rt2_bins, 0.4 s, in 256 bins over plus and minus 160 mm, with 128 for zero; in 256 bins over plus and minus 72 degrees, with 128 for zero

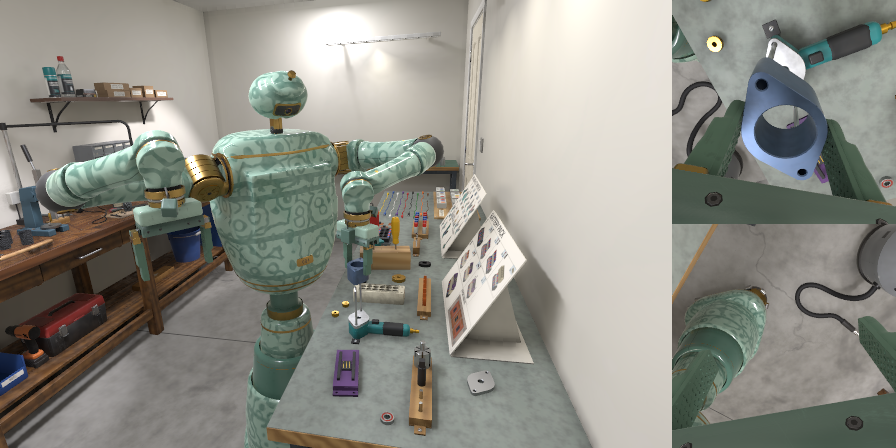R 328 -412 325, 0 0 -100, 0 -100 0, 110. L 354 29 195, 0 -1 -100, 100 7 -1, 58. Base. Camera 1080 -610 613, -75 59 -29, 63 78 -4

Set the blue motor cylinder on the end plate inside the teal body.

0 128 128 128 128 128 128 0 128 128 122 128 128 127 145 128 128 128
